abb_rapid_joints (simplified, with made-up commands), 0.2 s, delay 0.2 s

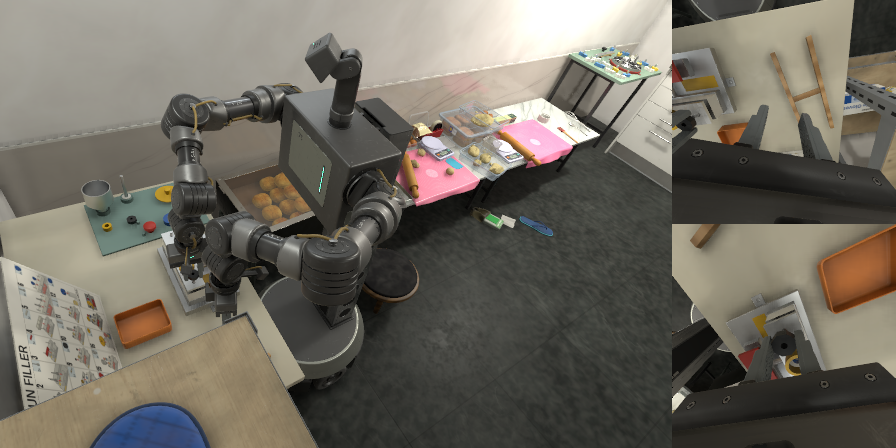R joints 103 -12 -112 77 -68 18 99, 509 62 139, 0 0 -100, 99 -17 0, 29. L joints 116 34 -117 114 -71 15 -34, 488 253 202, 0 0 -100, 36 93 0, 41. Torso joints 736. Base. Camera 684 779 1118, -48 -52 -71, -83 53 17
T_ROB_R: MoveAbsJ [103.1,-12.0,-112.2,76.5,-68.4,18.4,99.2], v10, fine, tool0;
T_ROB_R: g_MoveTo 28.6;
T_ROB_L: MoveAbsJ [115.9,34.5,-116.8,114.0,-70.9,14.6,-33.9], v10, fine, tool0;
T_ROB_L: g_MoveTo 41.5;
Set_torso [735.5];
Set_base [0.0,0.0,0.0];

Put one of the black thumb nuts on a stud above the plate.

T_ROB_R: MoveAbsJ [101.2,-12.4,-113.1,75.6,-67.6,17.1,98.8], v50, fine, tool0;
T_ROB_R: g_MoveTo 0.2;
T_ROB_L: MoveAbsJ [115.8,34.5,-116.9,113.9,-70.8,14.6,-34.0], v10, fine, tool0;
Set_base [0.2,0.0,0.0];
